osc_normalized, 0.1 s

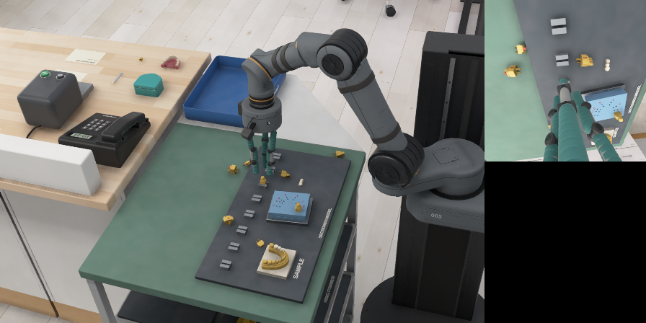R 98 -482 73, 12 -1 -99, -59 81 -8, 27. Base. Camera 1315 -8 1255, -69 -30 -66, -33 94 -9

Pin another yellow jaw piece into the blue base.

[0.000, -0.001, -0.005, 0.013, 0.046, -0.035, 0.58, 0.000, 0.000, 0.000]
